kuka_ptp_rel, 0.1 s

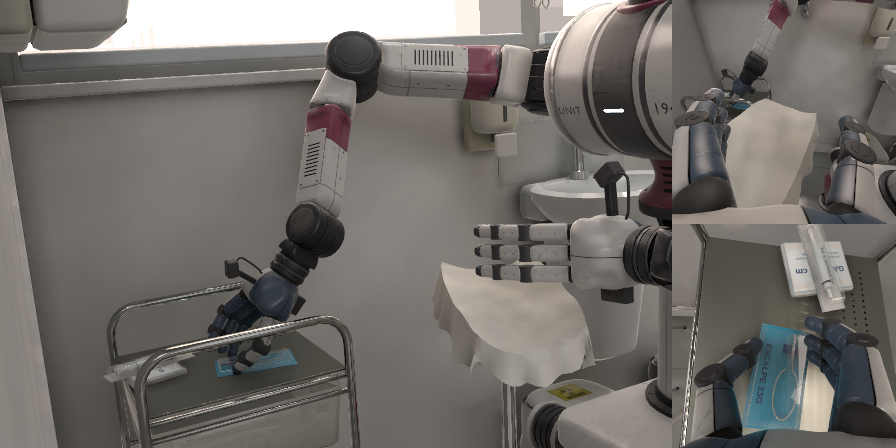R joints 124 30 28 94 35 36 12, 730 -307 708, 63 -13 -77, 4 -98 20, 48, tips 0 -34 145, 23 31 147, 0 31 147, -23 35 147. L joints 120 63 42 128 39 -32 -69, 446 70 899, 9 -99 -7, -99 -8 -6, 126, tips 0 76 145, 23 -74 147, 0 -74 147, -23 -74 147. Torso joints 110. Camera 998 715 1092, -41 -90 -18, -90 42 -8

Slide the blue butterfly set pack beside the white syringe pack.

R: PTP_REL {A1 -0.34, A2 -0.79, A3 -0.06, A4 -1.81, A5 3.09, A6 0.76, A7 0.25}
R: GRIP(43.8)
